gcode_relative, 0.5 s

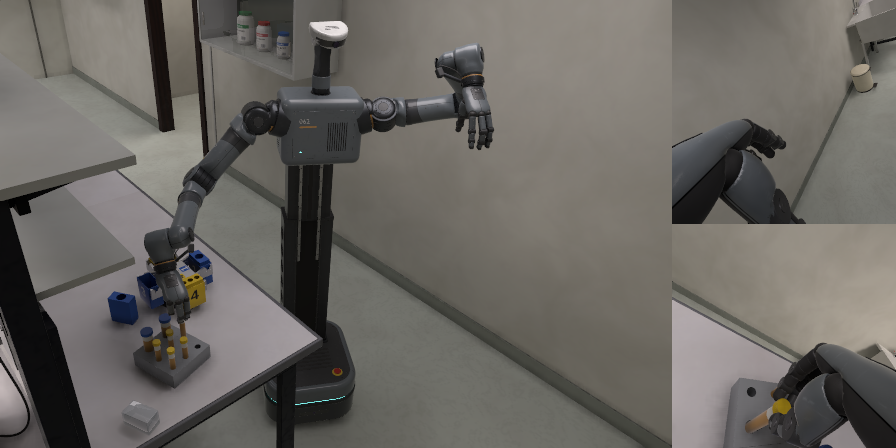R 564 -496 148, 0 0 -100, 96 29 0, 13, tips 17 31 123, 25 60 124, 6 60 124, -14 43 56. L 505 336 657, 0 0 -100, -100 0 0, 96, tips 17 13 122, 29 -106 123, 6 -107 125, -18 -107 121. Base. Camera 1828 -379 1238, -82 22 -53, 22 97 6

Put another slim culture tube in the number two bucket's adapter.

T1 G91 G1 X-42.1 Y-12.7 Z110.7 A-0.1 B-0.1 C0.0 S0.0
T1 M100 (thumb) 1.0 7.8 -3.0
T1 M100 (index) -1.0 -3.9 -1.3
T1 M100 (middle) 0.0 -4.1 -2.1
